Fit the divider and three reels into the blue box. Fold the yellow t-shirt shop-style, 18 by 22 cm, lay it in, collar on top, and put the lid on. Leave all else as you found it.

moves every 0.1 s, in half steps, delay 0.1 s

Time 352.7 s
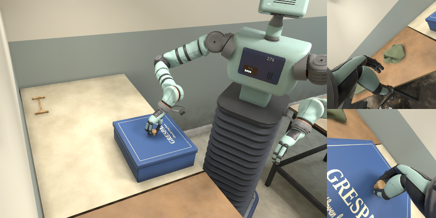C533 R505697506497600499420496440013t512525604i517551605m504550605e510648594 L616657434490599490567514573049t512492605i518430605m503430605e710602453

R501500503
R501500503
R502500501
R502502501
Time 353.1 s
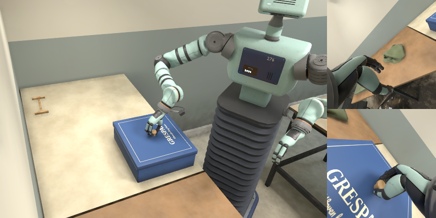C533 R505697506497600500420498440012t513525604i517551605m504550605e510649594 L616657434490599490567514573049t512492605i518430605m503430605e710602453

R500504500
R499504502
R501506503
R501508503
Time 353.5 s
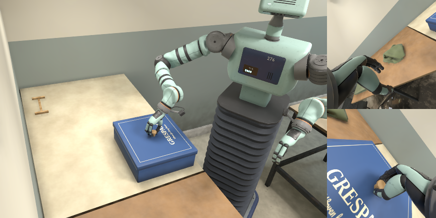C533 R505698506497600500420498440012t512525604i517551605m504550605e510649593 L616657434490599490567514573049t512492605i518430605m503430605e709602453

R499510502
R499512502
R499498502
R501496503
hold
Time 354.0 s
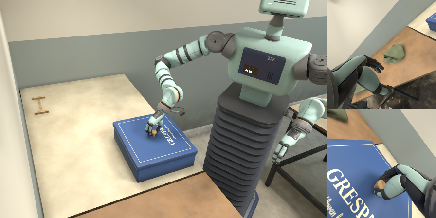C533 R505698506497600500420498440012t513526604i517551605m504550605e510649593 L616657434490599490567514573049t512492605i518430605m503430605e709602452

R501498503
hold
hold
R501502503
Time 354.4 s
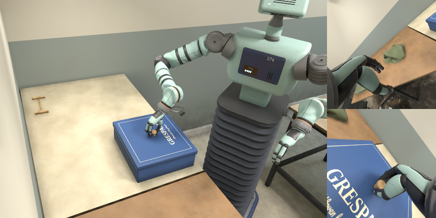C533 R505697506497600500420498440012t513525604i517551605m504550605e510649593 L616657434490599490567514573049t512492605i518430605m503430605e710602453

R501506503
R501510503
R501512503
R499514502
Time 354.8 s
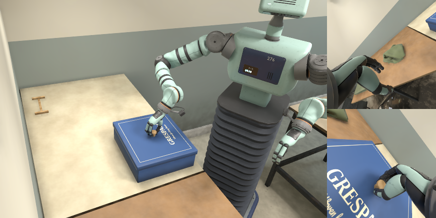C533 R505698506497600499420497440012t513526604i517551605m504550605e510649593 L616657434490599490567514573049t512492605i518430605m503430605e710602453

R499516502
Rt501512497i500492498
hold
R499518502
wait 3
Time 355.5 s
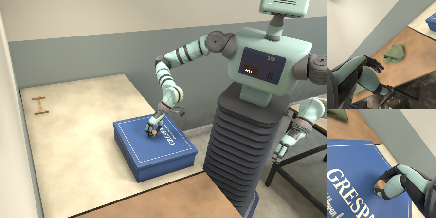C533 R505698506497600499420497440012t513526603i518551605m504550605e510649593 L617657434490599490567514572049t512492605i518430605m503430605e709602452

R497504501t502516495i499489496m500495498
R499510502t503526490i499482493m500492497
R499508502t504532485i499478490m500489495
R501506504t504532484
R501502504
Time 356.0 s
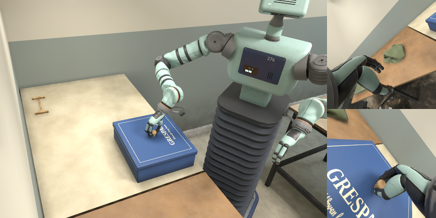C533 R505698505497600499420498440011t513527603i518551605m504550605e510649593 L616657434490599490567514573049t512492605i518430605m503430605e709602452

Rt503524490i500483493m500492496
R499502504t501508498i500494498m500497499
Rt500499500i499500500m500501500
Rt499498500i499501500m501502500
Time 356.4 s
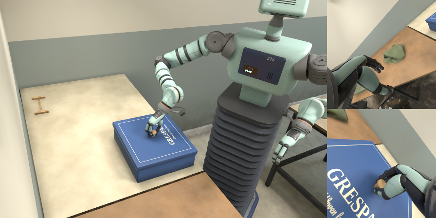C533 R505698506497600499420497440010t513528603i519551605m503550604e510649594 L616657434490599490567514573049t512492605i518430605m503430605e709602453

Rt500498500i499502500m501502500
Rt500497500i499502500m500502500
Rt500493500i499507500m500507500
Rt500485501i499515500m500513500
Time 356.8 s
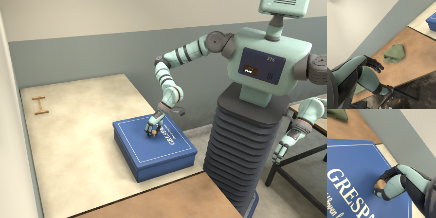C533 R505698505497600499420497440015t512525603i518553605m504553605e510649594 L616657434490599490567514573049t512492605i518430605m503430605e709602453

Rt500478501i500521500m500515500
Rt500478500i500520499
Rt500481500i501507500
Rt500485499i500498500
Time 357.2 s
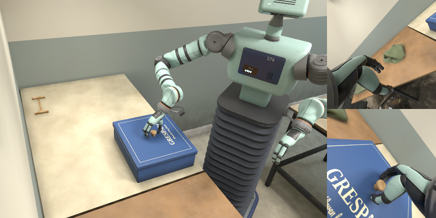C533 R505698506497600500420498440046t513511604i517572605m504568605e510649594 L616657434490599490567514573049t512492605i518430605m503430605e710602453

Rt500490500i500495501
Rt500494500
Rt500499500
Rt500499500
Rt500506501
Rt500507501
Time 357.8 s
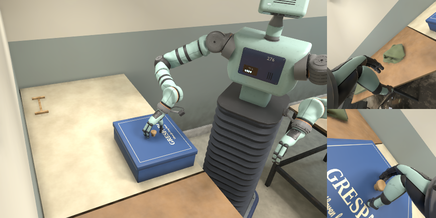C533 R505698506498600500420498440059t513499604i517571605m504569605e510649594 L616657434490599490567514573049t512492605i518430605m503430605e710602453

hold
Rt500505500i500504500m500505500
R500498500t500505500
R500494500i500504500
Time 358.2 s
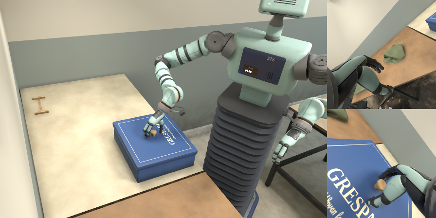C533 R505698506498600500420498440058t513501604i517572605m504572605e510649594 L616657434490599490567514573049t512492605i518430605m503430605e709602453

R499490502t500505501
R501484503t500500501i500502500m500502501
R501476503t500498500i500501500
R501470503t500496500i500502500m500503500
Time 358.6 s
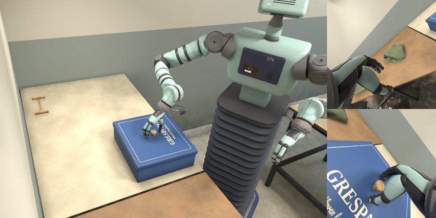C533 R505696506498600500420498440057t513505605i517575605m503575605e510649594 L616657434490599490567514573049t512492605i518430605m503430605e710602453

R502466501i500502500
R502464501t500496500i500503500m500503500
R501466503t500498500m500502500
R499470502t500497500i500503500m500503500
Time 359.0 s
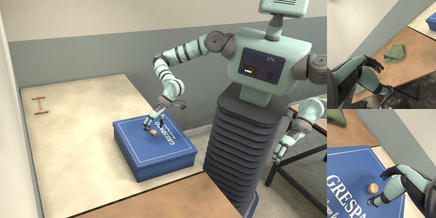C533 R505689506497600500420498440064t513501605i518578606m503578605e508646593 L616657434490599490567514573049t512492605i518430605m503430605e710602453

R499466504
R498462506t500497500i500503500m500503500
R496458507
R491456510t500497500i500503500m500503500
